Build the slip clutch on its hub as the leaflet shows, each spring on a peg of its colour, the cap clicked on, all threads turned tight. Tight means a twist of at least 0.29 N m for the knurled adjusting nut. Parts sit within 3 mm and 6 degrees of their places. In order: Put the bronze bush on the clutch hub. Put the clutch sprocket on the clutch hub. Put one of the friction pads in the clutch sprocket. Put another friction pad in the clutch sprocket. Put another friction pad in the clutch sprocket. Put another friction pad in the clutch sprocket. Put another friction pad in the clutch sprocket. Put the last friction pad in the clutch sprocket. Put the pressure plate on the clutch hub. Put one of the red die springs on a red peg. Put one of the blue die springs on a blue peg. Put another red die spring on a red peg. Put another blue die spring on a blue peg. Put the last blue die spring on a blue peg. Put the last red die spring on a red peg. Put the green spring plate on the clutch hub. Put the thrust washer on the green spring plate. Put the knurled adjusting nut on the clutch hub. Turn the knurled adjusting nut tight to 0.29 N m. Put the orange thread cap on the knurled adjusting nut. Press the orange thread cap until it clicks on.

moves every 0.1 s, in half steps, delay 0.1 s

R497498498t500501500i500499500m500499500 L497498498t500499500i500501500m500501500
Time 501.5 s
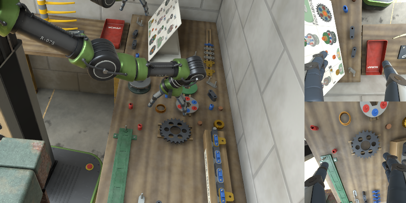C546 R531724461500600500599500484126t500425646i512574647m488574647e469644432 L487716637500600500401500516126t500575645i512426647m488426647e452658565

R498506496504504491500t500509500i500491500m500491500 L498498489509500494500t500491500i500509500m500509500
R498516496509510477500t500512500i500488500m500488500 L500500476522498486500t500488500i500512500m500512500
R498538489514524469500t500511500i500489500m500489500 L503506439532492478500t500489500i500511500m500511500
R499560480518540466500t500503500i500499500m500499500 L506510395536486471500t500489500i500511500m500511500
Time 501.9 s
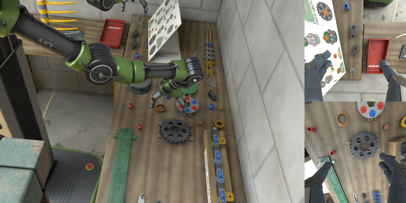C546 R531726461506600502598494481111t500435646i512563647m488563647e466648431 L487717636504600506401503516112t500565646i512436647m488436647e450660562

R499572458514558483500t500513501i500490501m500490501 L509514359535482466500t500489500i500511500m500511500
R496572435506574509500t500503500i500498500m500498500 L511516341532482464500t500489500i500511500m500511500
R486552403500582529500t500513501i500490501m500490501 L513518335523482462500t500489500i500511500m500511500
R472526377496584534500t500498499i500502499m500502499 L516520334516482462500t500489500i500511500m500511500
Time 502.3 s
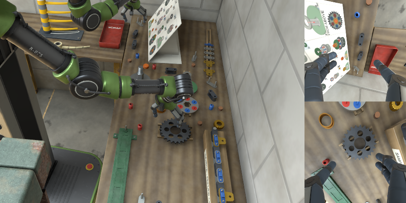C546 R531738452512599504583492445095t500444647i512557648m488557648e458656423 L490719611522593528403521508083t500551646i512451647m488451647e433675535

R459500358496582527500t500495499 L515520336506484463500t500489500i500511500m500511500
R448484349499580516500 L513520335499484463500t500497500i500503500m500503500
R443476345500576507500 L512518336489486466500t500487498i500510499m500510499
R444476348501574503500 L513518335481486470500t500497500i500502500m500502500
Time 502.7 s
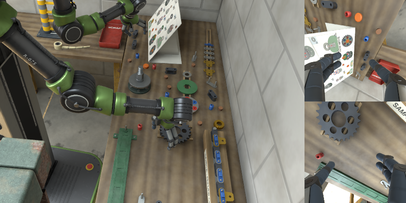C546 R524737428500600500551500414101t500440646i512558647m488558647e448664411 L493723585538587533408540499063t500540646i512460647m488460647e417678519

R452480368500564500500 L516518337475488476500t500487498i500511499m500511499
R463488398500550500500 L518520338470488480500t500503500i500499500m500499500
R476494435498532499500 L520522339466490482500
R486498467498518499500 L520522339462490484500t500506501
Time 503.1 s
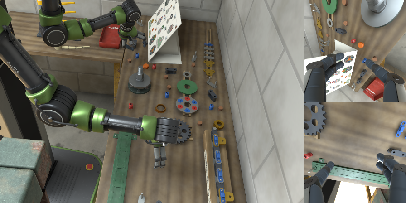C546 R518735410500600501522501402102t500440646i512559647m488559647e436670405 L496726558546585525415550486055t500537645i512464646m488464646e406677514

L520522339460490487500
L518520338458490491500
L520520339458490498500
L521520338458490505500
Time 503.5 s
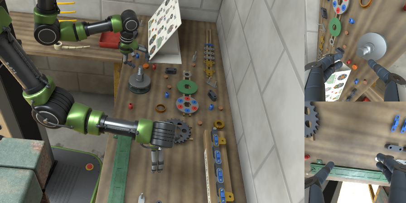C546 R517735408501600500518500402102t500440646i512559647m488559647e435671404 L500729532550586510419550470060t500539646i512462646m488462646e401676516

L521520338459490514500
R500500500 L516520337464488521500
L510518335468486529500
L500518336474486535500
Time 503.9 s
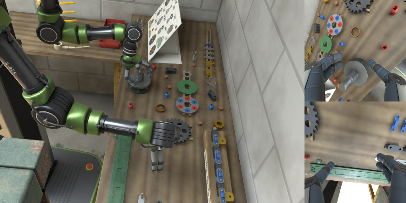C546 R517735408500600500518500402102t500440646i512559647m488559647e435671404 L502733506541591496418535455060t500539646i512462646m488462646e407677520

L489518335482484541500
L479518336492482548500
L466518337502480550500
L455518339510480550500
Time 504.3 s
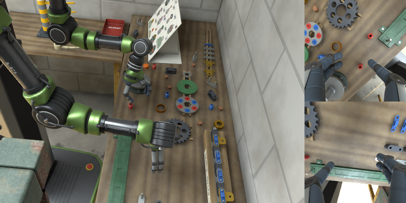C546 R517735408500600500518500402102t500440646i512559647m488559647e435671405 L500736483522597492417515446060t500539646i512462646m488462646e416678520

L441518344511480541500
L432516347508480527500
L424516352504480515500
L420516354501480506500
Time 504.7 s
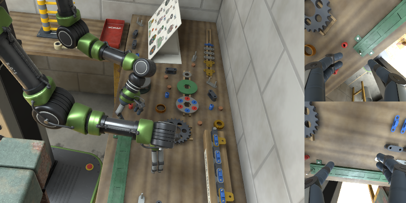C546 R517735408500600500518500402102t500440646i512559647m488559647e435671405 L488739455501600500423501436060t500539646i512462646m488462646e428677512

L419516356499480502500
L421516360497482501500
L432514376497484501500
L446512401497486501500
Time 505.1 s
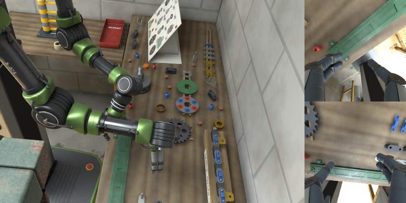C546 R517735408500600500518500402102t500440646i512559647m488559647e435671405 L476742432500600501430501429060t500539646i512462646m488462646e429676507

L466508433
hold
L493500486
hold
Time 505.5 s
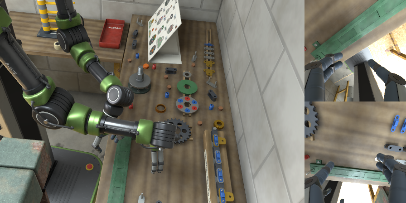C546 R517735408500600500518500402102t500440646i512559647m488559647e435671405 L471743424500600501433500426060t500539646i512462646m488462646e430676504

hold
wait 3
R496498502
hold
hold
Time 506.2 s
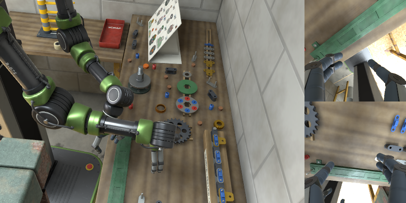C546 R517735408501600500518500402102t500440646i512559647m488559647e435671405 L471743424500600500433500426060t500539646i512462646m488462646e430675504

hold
hold
B503505501
B508514501
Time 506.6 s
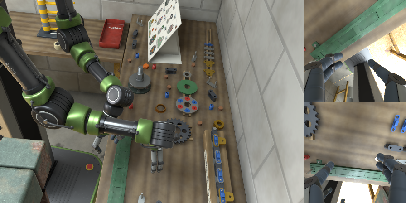C546 R517735408501600500519500402102t500440646i512559647m488559647e435671405 L472743424500600500433500426060t500539646i512462646m488462646e430675504

R501498503 B514524502
B520533503
B525541504
B528548504
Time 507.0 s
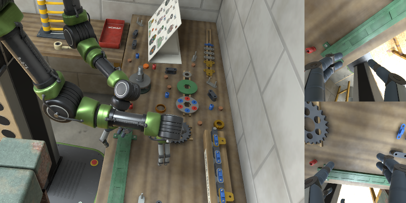C546 R527735421501600500519500402102t500440646i512559647m488559647e445671417 L481743436500600500433500425060t500539646i512462646m488462646e439676516

B531553505
B533557506
B535559506
B535560505
